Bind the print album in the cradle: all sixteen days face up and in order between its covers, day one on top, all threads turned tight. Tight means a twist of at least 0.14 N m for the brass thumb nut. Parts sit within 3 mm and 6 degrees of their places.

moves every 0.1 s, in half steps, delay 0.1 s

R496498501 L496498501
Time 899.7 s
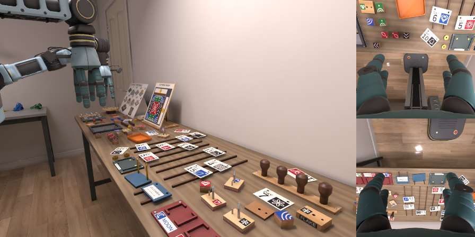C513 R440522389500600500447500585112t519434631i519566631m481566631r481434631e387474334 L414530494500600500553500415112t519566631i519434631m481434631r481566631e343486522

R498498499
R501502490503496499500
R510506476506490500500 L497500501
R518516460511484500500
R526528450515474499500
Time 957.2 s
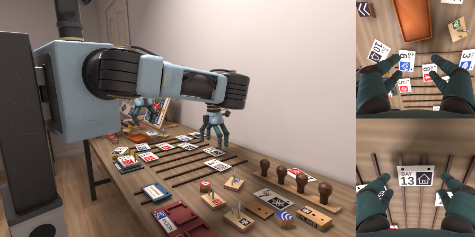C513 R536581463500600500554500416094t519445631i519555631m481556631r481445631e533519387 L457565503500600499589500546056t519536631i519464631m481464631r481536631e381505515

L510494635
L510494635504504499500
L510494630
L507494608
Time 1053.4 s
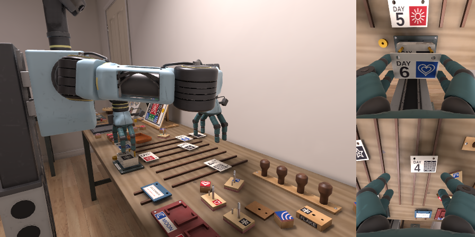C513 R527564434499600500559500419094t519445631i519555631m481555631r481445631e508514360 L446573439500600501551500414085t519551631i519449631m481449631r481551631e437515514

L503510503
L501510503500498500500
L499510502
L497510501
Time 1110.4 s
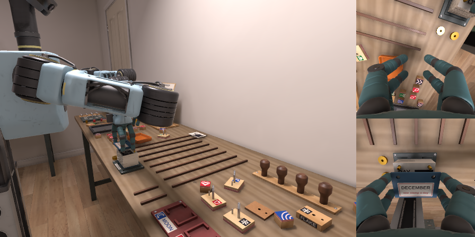C513 R446572438499600500552500414085t519450631i519551631m481551631r481450632e486525374 L443564488501600500431501428029t518523631i519478631m481477631r481524632e383510536

R505506504
R506506506
R506508506
R504508506
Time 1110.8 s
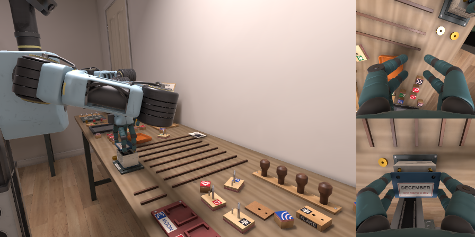C513 R447572439499600500551500414085t519450631i519551631m481551631r481450632e486526374 L443564488501600500431501428029t518523631i519478631m481477631r481524632e383510536

R503508503
R502510501
R500512500
R501512498
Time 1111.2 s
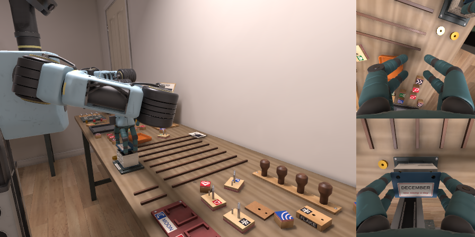C513 R448574440499600500552500414085t519450631i519551631m481551631r481450632e486526375 L443564488501600500431501428029t518523631i519478631m481477631r481524632e383510536

R501512498
R498512499
R498510499
hold
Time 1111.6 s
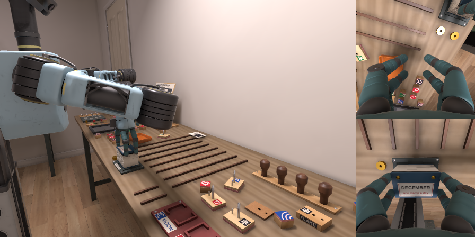C513 R448577440499600500551500414085t519450631i519551631m481551631r481450632e486527374 L443564488501600500431501428029t518523631i519478631m481477631r481524632e383510536

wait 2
Rt500506501i500491501m500491501r500508501
Rt500502500i500497500m500497500r500503500
R499502497t500499500i500501500m500501500r500499500
Rt500497500i500503500m500503500r500497500
Rt500496500i500504500m500504500r500497500
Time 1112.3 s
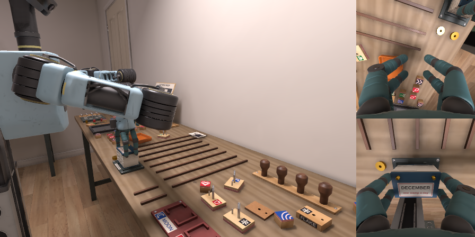C513 R448577440499600500551500414088t519448631i519552631m481552631r481448631e486527374 L443564488501600500431501428029t518523631i519478631m481477631r481524632e383510536

Ri500503500
R498498499m500501500
R498494499m500501500r500499500
R498472499r500499500e504482506
R501448496 L498500495
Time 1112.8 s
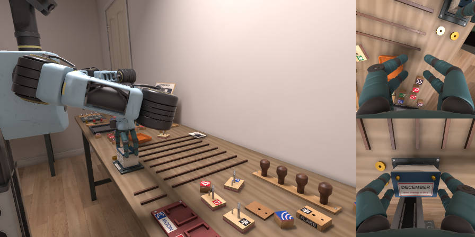C513 R448577440499600500551500414094t519445631i519555631m481555631r481446631e486527374 L443564488501600500431501428029t518523631i519478631m481477631r481524632e383510536

R521430482r500499500 L493504477
R545428463 L487512453
R572450440 L480520423
R590474425 L475530402
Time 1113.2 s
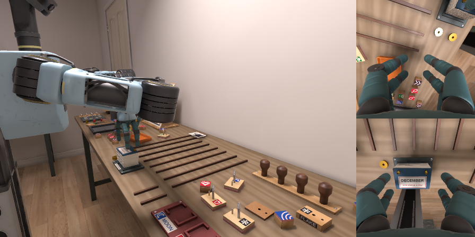C513 R451567438499600500551500414094t519445631i519555631m481555631r481445631e487522371 L442565485501600500431501428029t518523631i519478631m481477631r481524632e384510535

R598492418 L476552405
R601498417 L478570423
R601498417 L485574452
R600498418 L491562478
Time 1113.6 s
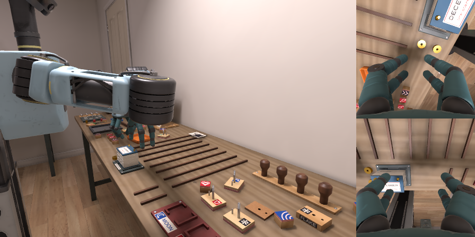C513 R467564425499600501552501414094t519445631i519555631m481555631r481445631e485518351 L438573469501600501431501428029t518523631i519478631m481477631r481524632e393515531

R598498418 L496538494
R595498421 L496518499
R581498433
R562498450
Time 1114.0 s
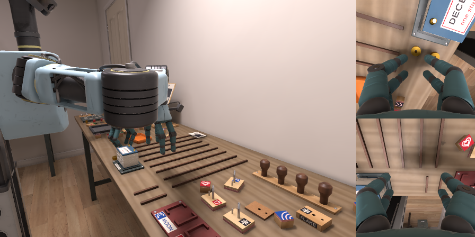C513 R485564411498600501552501414094t519445631i519555631m481555631r481445631e478515334 L437581466501600500431501428029t518523631i519478631m481477631r481524632e394519529

R535498472
R515498488
hold
hold
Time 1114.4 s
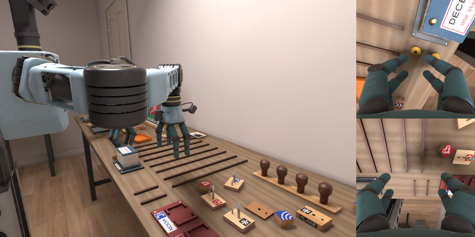C513 R494564404499600500552501414094t519445631i519555631m481555631r481445631e475513330 L437581466501600500431501428029t518523631i519478631m481477631r481524632e394519529

hold
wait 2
R497498503
hold
hold
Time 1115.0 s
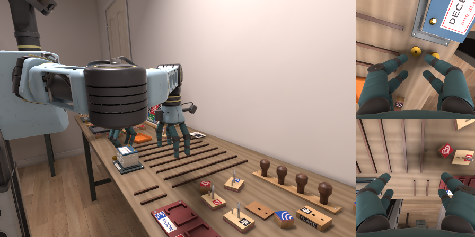C513 R494564404499600500551500414094t519445631i519555631m481555631r481445631e475513330 L437581466501600500431501428029t518523631i519478631m481477631r481524632e394519529

hold
L498522499
L496544499
L496556501
L496552501
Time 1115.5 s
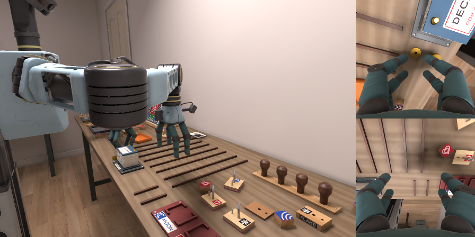C513 R494563404499600500551500414094t519445631i519555631m481555631r481445631e476514330 L437585466501600500431501428029t518523631i519478631m481477631r481524632e394520529

L497534501
hold
hold
Lt500496500i500504500m500504500r500494499
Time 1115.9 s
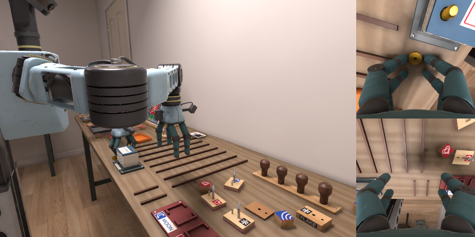C513 R494563404499600500551500414094t519445631i519555631m481555631r481445631e476514330 L437591466501600500431501428029t518523631i519478631m481477631r481523631e394523528

hold
Lt500496500i500504500m500504500
Lt500496500i500504500m500504500r500495500
Lt500496500i500504500m500504500
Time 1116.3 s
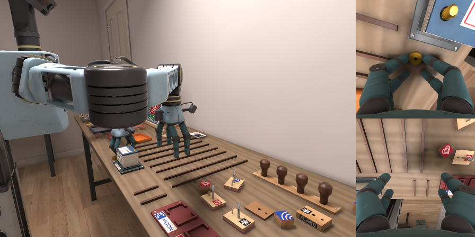C513 R494563404499600500551501414094t519445631i519555631m481555631r481445631e476514330 L437591466501600500431501428023t518520631i519481631m481480631r481520631e394523528

Lt500499499i500503499m500502499r500498499
Lt500496499i500508498m500506498r500494498
Lt500493497i500512495m500510496r500490496
hold
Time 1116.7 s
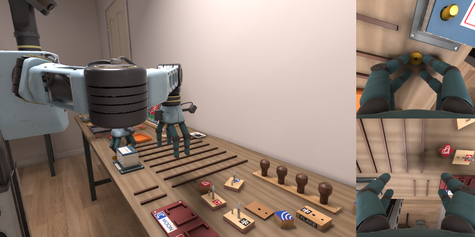C513 R494563404499600500551501414094t519445631i519555631m481555631r481445631e476514330 L437591466501600500431501428020t518519631i519482631m481484630r481516630e394523528

Lt500491497i500512495m500508497r500492497
Li500512496
hold
Lt500492498
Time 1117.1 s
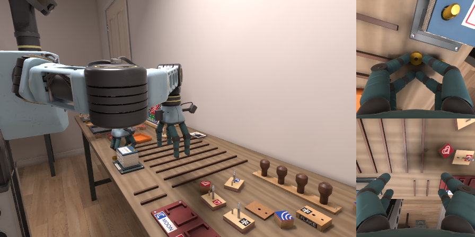C513 R494563404499600500551501414094t519445631i519555631m481555631r481445631e476514330 L437592466501600500431501428018t518518630i519484630m481493627r481507627e394523528

hold
L498496499
L498472499
L498442499500498500500
L498408499500494500500
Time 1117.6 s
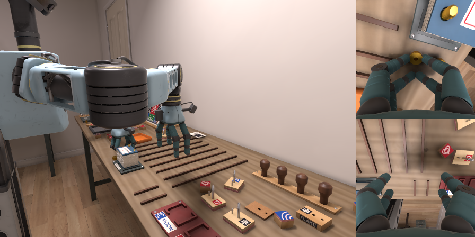C513 R494563404499600500551500414094t519445631i519555631m481555631r481445631e476514330 L437590466501600500431501428018t518518630i519483631m481493627r481507627e394523528

L501390498500482500500e506446506
L506404494500448500500
L514432490500410500500
L518462485500384500500
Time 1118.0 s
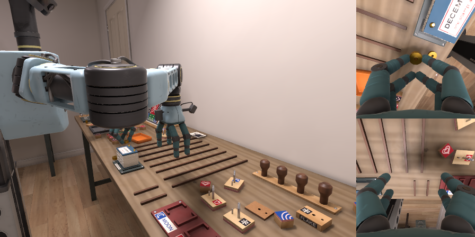C513 R494563404499600500551500414094t519445631i519555631m481555631r481445631e476514330 L438574466501600500439501420018t518518630i519483631m481493627r481507627e395515529

L520480484500374500500
L519492483500372500500
L520496484500370500500
L518498485500370500500
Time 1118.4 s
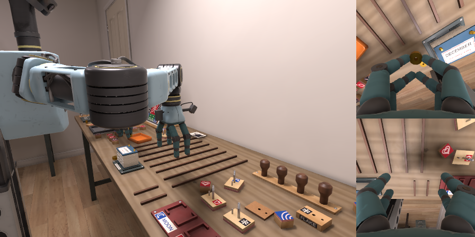C513 R494563404499600500551500414094t519445631i519555631m481555631r481445631e476514330 L441569463500600501507501400018t518518630i519483631m481493627r481507627e399515526

L518500485500370500500
L520500486501372498500
L520500484501372498500
L520498484501372498500
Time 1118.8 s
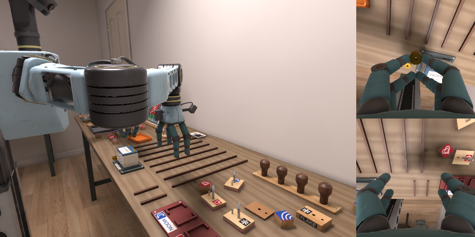C513 R494563404499600500551500414094t519445631i519555631m481555631r481445631e476514330 L445569460499600501575501434018t518518630i519483631m481493627r481507627e403516523

L519500483501370498500
L518500485500370500500
L518500485498370499500
L520498486499372497500
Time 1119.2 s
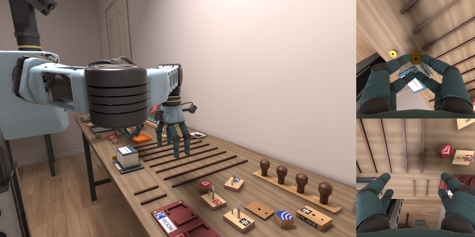C513 R494563404499600500551500414094t519445631i519555631m481555631r481445631e476514330 L449569458499600501600501506018t518518630i519483631m481493627r481507627e406518520

L520498484501372498500e517504481
L520498486500370500500e518504479
L519498483500370500500e515506482
L518500485498372499500
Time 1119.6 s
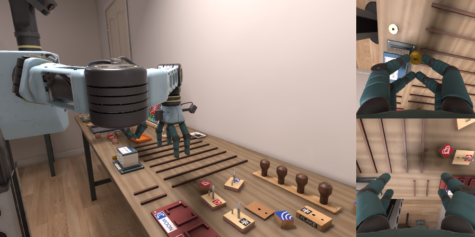C513 R494563404499600500551500414094t519445631i519555631m481555631r481445631e476513330 L453569455499600500567501574018t518518630i519483631m481493627r481507627e409520517

L518500485500376500500
L515504488500396500500
L510510491500420500500
L504510495501454498500
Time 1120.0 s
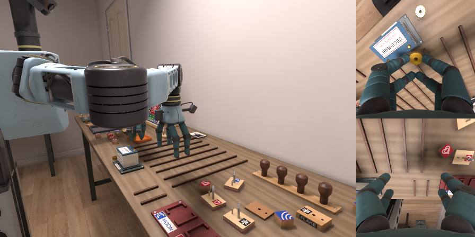C513 R494563404499600500551500414094t519445631i519555631m481555631r481445631e476513330 L457569452499600499500501600018t518518630i519483631m481493627r481507627e411521513

hold
R496498501
hold
L497498501498500499500
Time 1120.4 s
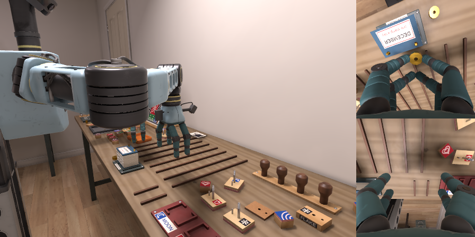C513 R494563404499600500552500414094t519445631i519555631m481555631r481445631e476513330 L458571451500600500480500598018t518518630i519483631m481493627r481507627e412522512

hold
hold
L496498501500500500500
L494500500
L490502499
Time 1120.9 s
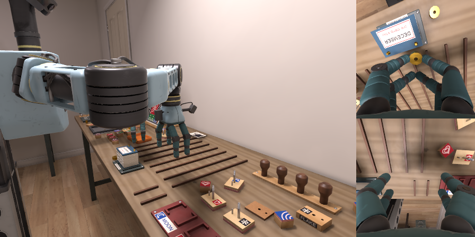C513 R493563404499600500551501414094t519445631i519555631m481555631r481445631e476513330 L458570452500600499480501598018t518518630i519483631m481493627r481507627e412523513

L486502497
L484502499
L484502499
L485502499
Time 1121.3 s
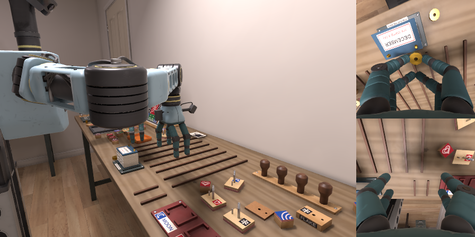C513 R493563404499600500551501414094t519445631i519555631m481555631r481445631e476513330 L456571451500600499480501598018t518518630i519483631m481493627r481507627e411523513

L486502497
L486502497
L486504497
L485506499
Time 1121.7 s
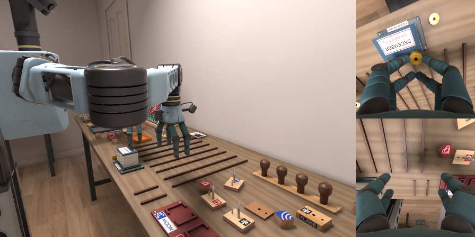C513 R493563404499600500551501414094t519445631i519555631m481555631r481445631e476513330 L454571451500600499480501598018t518518630i519483631m481493627r481507627e411523514

L489508500
L494510500
L496510501
L498510499
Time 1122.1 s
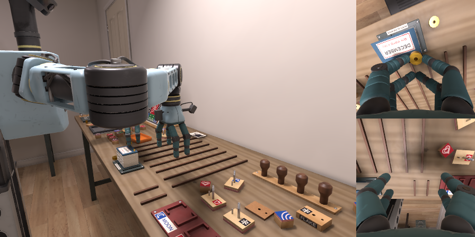C513 R493563404499600500551501414094t519445631i519555631m481555631r481445631e476513330 L452573450500600499480501598018t518518630i519483631m481493627r481507627e410524514

L497508501
L497504501
L497498501
hold
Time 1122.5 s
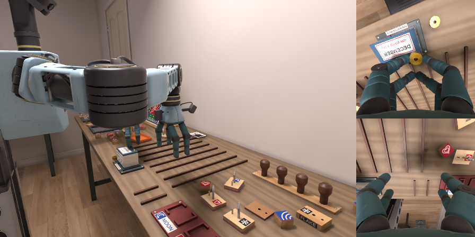C513 R493563404499600500551501414094t519445631i519555631m481555631r481445631e476513330 L452574450499600499480501598018t518518630i519483631m481493627r481507627e410525514

hold
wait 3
L498500493501548498500
L497500484503598499500
L495500479503634499500
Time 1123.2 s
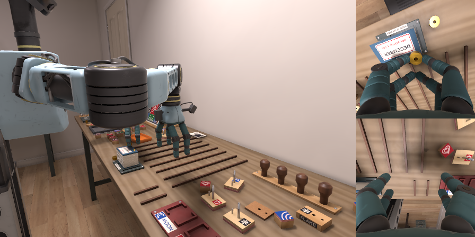C513 R493563404499600500551501414094t519445631i519555631m481555631r481445631e476513330 L452574450500600499486501599018t519518630i519483631m481493627r481507627e410524514

L490500480501644498500
L485500482498646499500
L482500485498646499500
L478500490500646500500
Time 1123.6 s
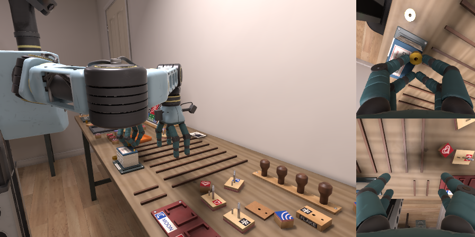C513 R493563404499600500551501414094t519445631i519555631m481555631r481445631e476513330 L451574446500600500563500577018t519518630i519483631m481493627r481507627e412522512

L477500494500646500500
L475500498500646500500
L475500504500646500500
L478500509498648499500
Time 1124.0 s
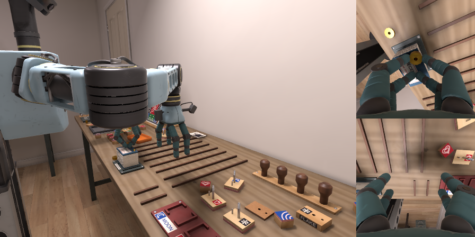C513 R493563404499600500551501414094t519445631i519555631m481555631r481445631e476513330 L448574445500600500600500501018t519518630i519483631m481493627r481507627e412519513

L479500512498648499500
L481500517500648500500
L485500518500646500500
L491500520500646500500
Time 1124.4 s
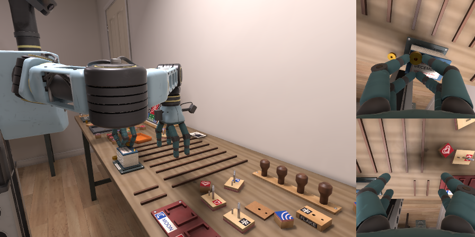C513 R493563404499600500552501414094t519445631i519555631m481555631r481445631e476513330 L444574447500600500564500423018t519518630i519483631m481493627r481507627e411516515

L495500521500646500500
L500500523500648500500
L505500523500648500500
L510500520500646500500
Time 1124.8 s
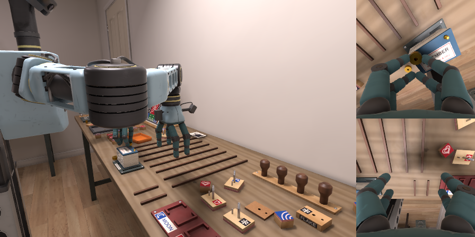C513 R493563404499600500551501414094t519445631i519555631m481555631r481445631e476513330 L443574450500600500482500402018t518517630i519483631m481493627r481507627e409514518

L513500517500646500500
L517500512500646500500
L520500509500646500500
L520500503500648500500
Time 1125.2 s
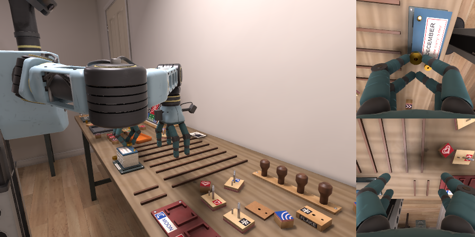C513 R493563404499600500551500414094t519445631i519555631m481555631r481445631e476513330 L446574453500600500413500451018t518518630i519483631m481493627r481507627e408512519

L522500499500648500500
L519500494500648500500
L516500491500638500500t500494498i500510496m500501500r500499500
L511500493500598500500t500498500i500503499
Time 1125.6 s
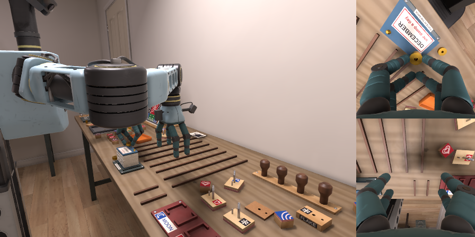C513 R493563404499600500551500414094t519445631i519555631m481555631r481445631e476513330 L450574454500600500407500537018t518518631i519483631m481493627r481507627e409511518

L504500495t500501500i500499500m500499500r500501500
Lt500503500i500497500m500497500r500503500
Li500498500
Lt500501500m500498500r500502500
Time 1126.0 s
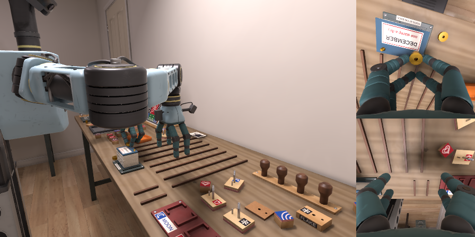C513 R493563404499600500551501414094t519445631i519555631m481555631r481445631e476513330 L451574452500600500431500572022t519520631i519482631m481492627r481508627e410510516

L497498501501498498500t500499500m500496501r500504501
L495484502501486498500t500499500i500499500m500493502r500507502
L492470506500464500500t500495500i500504500m500497504r500503504
L487472508500426500500t500490500m500498503r500502503
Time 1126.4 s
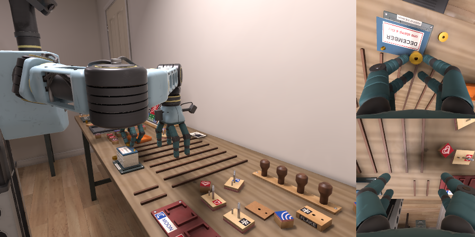C513 R493563404499600500551501414094t519445631i519555631m481555631r481445631e476513330 L451573453500600500428500569023t519520631i519480631m481487628r481513628e410510517

L482484509500390500500t500496500
L478494507500366500500t500496500i500504500m500503501r500497501
L477498505500358500500t500497500i500504500r500496500
L475500500500356500500i500504500m500503500
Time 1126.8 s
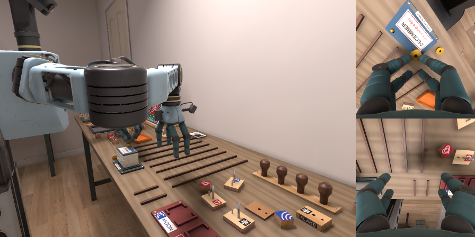C513 R493563404499600500551501414094t519445631i519555631m481555631r481445631e476513330 L448570454500600500401500512012t519513631i519485631m481487631r481513631e409509518

L477500494500356500500t500499500i500501500r500499500e496496505
L478500490500356500500t500497499i500506498m500507498r500494498e500498500
L481498487500356500500t500500501i500502500m500501500r500500501
L485498482500356500500t500497499i500504499m500504499r500496499
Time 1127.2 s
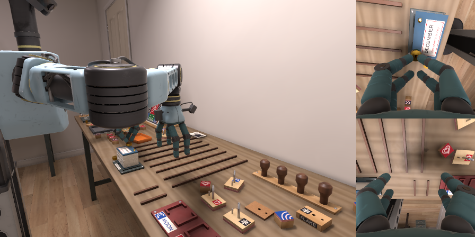C513 R493563404499600500551501414094t519445631i519555631m481555631r481445631e475513330 L445570453500600500427500432005t519510630i519489630m481491630r481509630e408509519

L488498481500356500500t500501501i500500501m500498501r500502501
L493500478500358500500t500501500
L497500478500358500500i500499501
L501500479500356500500
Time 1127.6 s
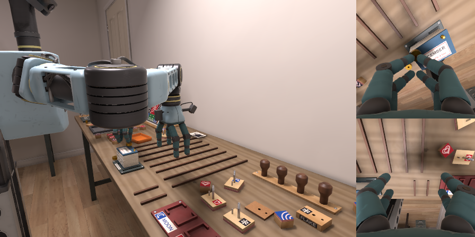C513 R493563404499600500551500414094t519445631i519555631m481555631r481445631e476514330 L444570449499600500503500400004t519510631i519490631m481491631r481510631e409510518

L507500481501356498500
L510500482501356498500
L515498486500356500500
L516498491500356500500
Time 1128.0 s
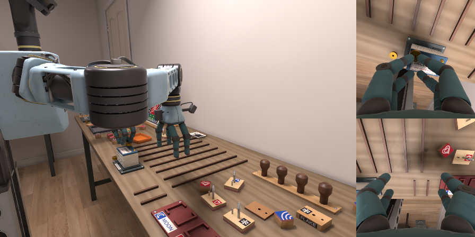C513 R493563404499600500551500414094t519445631i519555631m481555631r481445631e476514330 L445570446500600500578500438005t519511631i519489631m481490631r481510631e412512515

L518500496500356500500
L519500500501356498500
L520500505501356498500
L518498508500356500500
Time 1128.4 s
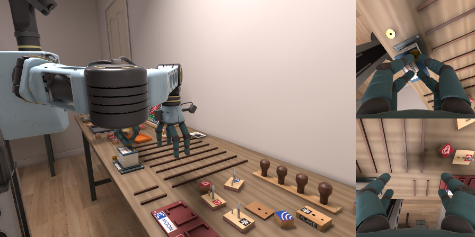C513 R493563404499600500551500414094t519445631i519555631m481555631r481445631e476514330 L449570445500600500598500519005t519511631i519489631m481490631r481510631e413513513

L515498512500356500500
L511498517500358500500
L508500520501356498500
L505500523501356498500
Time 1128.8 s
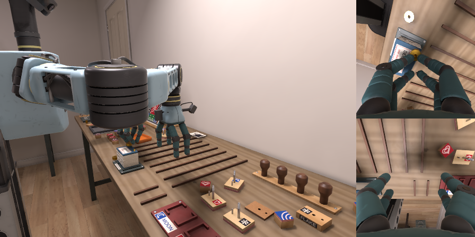C513 R493563404499600500551501414094t519445631i519555631m481555631r481445631e476514330 L452570447500600500549500587005t519511631i519489631m481490631r481510631e413515513

L501500522500364500500
L497506516500404500500
L497512508
L497512503
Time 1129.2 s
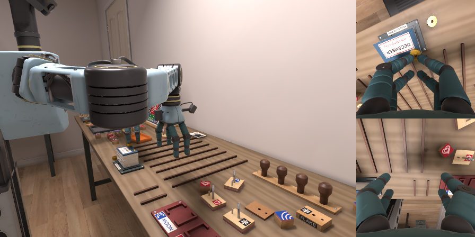C513 R493563404499600500551501414094t519445631i519555631m481555631r481445631e476514330 L452571450500600500479500598005t519511631i519489631m481490631r481510631e411516515

hold
hold
Lt500499500
Li500499501
L498506499501508498500
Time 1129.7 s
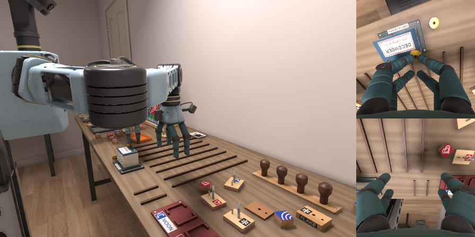C513 R493563404499600500551501414094t519445631i519555631m481555631r481445631e476514330 L452571451499600500476500597005t519511631i519490631m481490631r481510631e411517515

L498506493501550498500
L497506484501598498500
L494506481500632500500t500499500
L490506480500646500500
